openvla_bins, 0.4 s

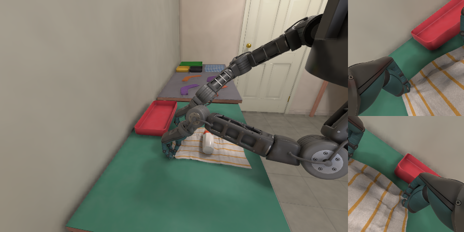R 45 65 858, 1 88 48, -98 -9 18, 0, tips 17 45 121, 21 58 125, 4 55 123, -12 54 122. L -8 157 693, 3 88 48, 98 7 -18, 0, tips 12 -39 124, 17 -46 124, 4 -49 125, -12 -47 122. Camera 487, -4 -87 -48

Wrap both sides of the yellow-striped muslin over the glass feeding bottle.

129 123 125 128 128 128 0 127 129 128 128 127 128 128 128 128 128 127 128 130 123 125 128 128 128 0 128 128 128 128 128 128 128 128 128 128 128 128
